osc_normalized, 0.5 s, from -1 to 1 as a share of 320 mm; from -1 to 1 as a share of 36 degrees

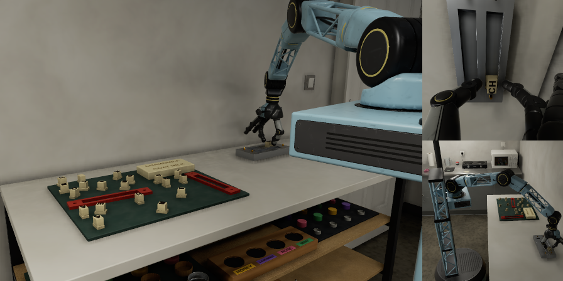R 721 -604 62, 5 0 -100, 98 -19 5, 40, tips 0 -34 176, 30 124 158, 0 29 178, -30 125 157. Base. Camera -106 765 395, 64 -74 -21, -75 -66 2

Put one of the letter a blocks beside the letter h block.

[-0.004, 0.103, 0.076, 0.002, 0.010, 0.175, 0.51, 0.000, 0.000, 0.000, 0.000, 0.000, 0.000, 0.000, 0.000, 0.000, 0.000, 0.000, 0.000, 0.000, 0.000, 0.000]
